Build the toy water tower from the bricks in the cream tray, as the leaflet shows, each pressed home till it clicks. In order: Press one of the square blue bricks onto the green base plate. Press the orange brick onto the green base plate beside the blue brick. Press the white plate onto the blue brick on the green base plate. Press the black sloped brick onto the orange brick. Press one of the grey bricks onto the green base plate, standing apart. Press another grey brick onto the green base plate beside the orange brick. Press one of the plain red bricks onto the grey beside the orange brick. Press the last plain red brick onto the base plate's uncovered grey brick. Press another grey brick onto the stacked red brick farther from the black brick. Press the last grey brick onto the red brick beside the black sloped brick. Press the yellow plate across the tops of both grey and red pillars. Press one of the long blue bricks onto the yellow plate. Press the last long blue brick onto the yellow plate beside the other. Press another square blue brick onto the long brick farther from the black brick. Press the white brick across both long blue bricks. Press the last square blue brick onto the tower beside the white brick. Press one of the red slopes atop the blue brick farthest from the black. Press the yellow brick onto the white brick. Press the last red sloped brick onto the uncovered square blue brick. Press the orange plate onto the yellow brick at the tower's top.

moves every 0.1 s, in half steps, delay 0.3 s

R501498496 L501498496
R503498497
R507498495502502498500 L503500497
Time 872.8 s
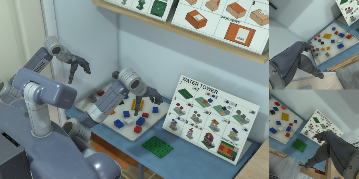C535 R514726546500600500565500576096t515488623i521606624m504606625r487607622l472604602e446725502 L435726605500600500435500424096t515512623i521394624m504394625r487393622l472396602e360724567

R515498495503504497500 L505502495
R524498493503506495500 L508504492
R535496492506506493500 L508506492
R543494489508508492500 L510506492
R553494485509512490500 L512506491
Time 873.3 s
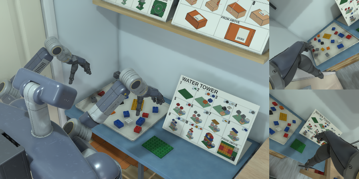C535 R516726546502600501567498574096t515488623i521606624m504606625r487607622l472604602e447725502 L436727604500600500435500424096t515512623i521394624m504394625r487393622l472396602e361724568

R562492481509514486500 L515508489
R567488476512514484500e523510507 L517512488
R574486472512516482500 L517512488
R579482467511518478500 L520514486
R583480461512520476500 L522514486
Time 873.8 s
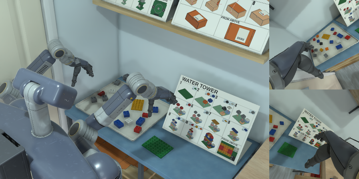C535 R531724543513599508573485566096t515488623i521606624m504606625r487607622l472604602e452728504 L439729603500600500435500424096t515512623i521394624m504394625r487393622l472396602e362725568

R584478454514520474500e534522504 L522516484
R586474446513520472500e536522502 L524516483
R584470439513520470500e541524501 L524518483
R583466433511520468500e543528500 L524518485
R578464426509520467500e546530498 L524518485
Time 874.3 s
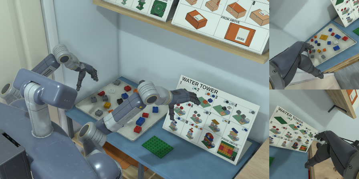C535 R555718533536592515578462550096t515488623i521606624m504606625r487607622l472604602e461733506 L445734600500600500435500424096t515512623i521394624m504394625r487393622l472396602e365728569

R572460420510520465500e544532496 L524518483
R562458416510520463500e543536491 L524516483
R554456414508520463500e543536489 L524516485
R545456412506518463500e544538485 L524518485
R537456410505518462500e545540482 L526518483
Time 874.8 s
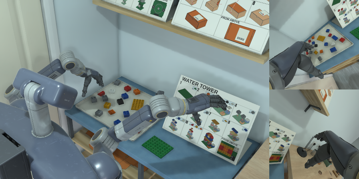C535 R577708514565575514569434530096t515488623i521606624m504606625r487607622l472604602e473740506 L452740596500600500435500424096t515512623i521394624m504394625r487393622l472396602e368730571

R527456410503516462500e547544476 L526516483
R516458413501514461500e544548471 L524516483
R505460417500512463500e545550465 L524518485
R496462419500512465500 L524518485
R489464424500510465500 L524518485
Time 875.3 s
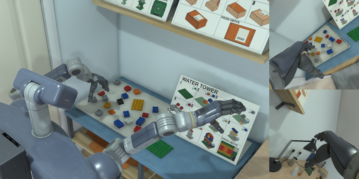C535 R589694490589546504545412517096t515488623i521606624m504606625r487607622l472604602e485750501 L459745592500600500435500424096t515512623i521394624m504394625r487393622l472396602e373731572

R481468430499508467500 L524518485
R474472435497508469500 L524518483
R471474440497506469500 L524518483e520502504
R465478445498504471500 L524518485e518500504
R462482450498504473500 L523516487
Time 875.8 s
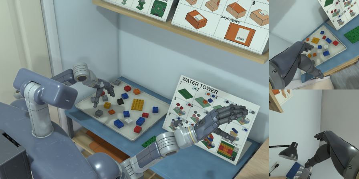C535 R586683469599515495515402515096t515488623i521606624m504606625r487607622l472604602e497764490 L466750589500600500435500424096t515512623i521394624m504394625r487393622l472396602e378734573

R459484456498502475500 L524518485
R456486459497502477500 L524518485
R456488461499502479500 L524518485
R457490465498500481500 L524518485
R458490470500498484500 L522516486
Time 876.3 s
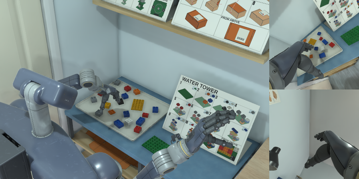C535 R576677455599488491490402517096t515488623i521606624m504606625r487607622l472604602e502777472 L473756585500600500435499424096t515512623i521394624m504394625r487393622l472396602e383735574

R457492472500500484500 L519514488
R458494476500500484500 L517514488
R462494477501500486500 L514512491
R464494479503498488500 L512508492
R467494482500498490500 L510506492
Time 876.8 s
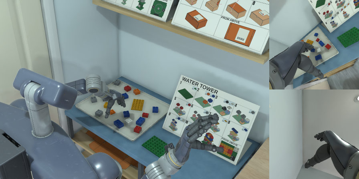C535 R564674447595471491473405519096t515488623i521606624m504606625r487607622l472604602e501785458 L479761582500600500435500424096t515512623i521394624m504394625r487393622l472396602e389737575

R473496486500500492500 L508506494
R474496486502500492500 L506506493
R478498489501500494500 L505504495e503494503
R482498490501500494500 Le502494502
R487498493 L500500498
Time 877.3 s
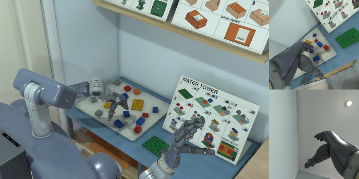C535 R555672443592462492464408517096t515488623i521606624m504606625r487607622l472604602e497789448 L482763580500600500435500424096t515512623i521394624m504394625r487393622l472396602e392738575

R491498494500500498500
R495498495500500498500 L500500498
hold
hold
hold
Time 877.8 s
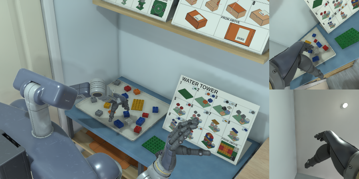C535 R551672441591459492461410517096t515488623i521606624m504606625r487607622l472604602e495790445 L483764580500600500435500424096t515512623i521394624m504394625r487393622l472396602e392738575

hold
L497498497
R497500495
L497498497
R497498497
L498498498
hold
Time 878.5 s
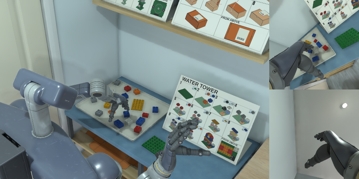C535 R551672441591459492460410517096t515488623i521606624m504606625r487607622l472604602e495790445 L483764580500600500435500424096t515512623i521394624m504394625r487393622l472396602e392738575

B501500500
B507500500
B518499501
B530499502
B540499502
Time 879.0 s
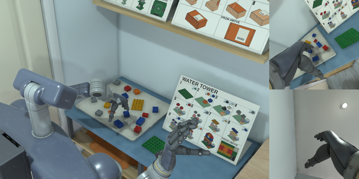C535 R551671441591458492460410517096t515488623i521606624m504606625r487607622l472604602e495790445 L483763580500600500435500424096t515512623i521394624m504394625r487393622l472396602e392738575

B547499502
B551498503
B551498503
B547499503
B541499502
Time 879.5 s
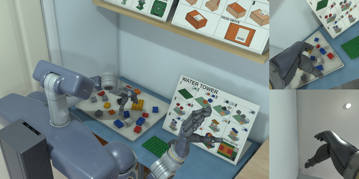C535 R565672457591459492460410517096t515488623i521606624m504606625r487607622l472604602e507790458 L496764595500600500435500424096t515512623i521394624m504394625r487393622l472396602e404738588

B532499502
B522499501
B510500501
hold
hold
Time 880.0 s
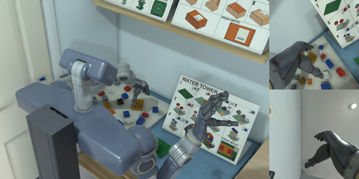C535 R581672476591459493460410516096t515488623i521606624m504606625r487607622l472604602e524790477 L510764613500600499436499423096t515512623i521394624m504394625r487393622l472396602e419738605

hold
hold
hold
hold
hold
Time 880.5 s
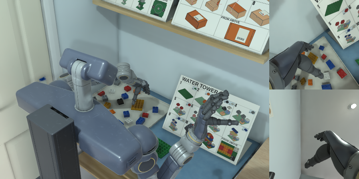C535 R580671475591458493460410516096t515488623i521606624m504606625r487607622l472604602e525790479 L510763613500600500436500423096t515512623i521394624m504394625r487393622l472396602e420738607

hold
hold
hold
hold
Li501500500r500516501l500505502
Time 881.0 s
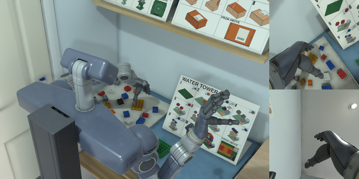C535 R581672476591458493460410516096t515488623i521606624m504606625r487607622l472604602e525790479 L511763613500600500436500423096t515512623i521394624m504394625r487393622l472396602e420738607

Li502500500m501500500r500544493l502529507
Li502500500m502500500r502561465l506557491
Lr503546448l507557463
Lr502518458l504532453
Lr501503482l501506468
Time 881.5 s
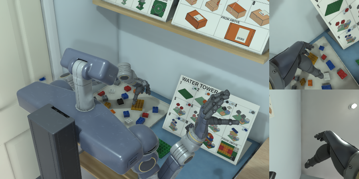C535 R581672476591458493460410516096t515488623i521606624m504606625r487607622l472604602e525790479 L511764613500600500436500423096t515512623i522395624m505394625r487427619l473416608e420738607

Lr500500497l500499489
Lt500498501i501504501m500502500r500500496l501499497
L500496500500504500500t500489501i500514501m500511500r500500496
L503492503500506500500t500489501i500514501m500512500l500500499
L508494508500512500500t500487500i500511500m500512500
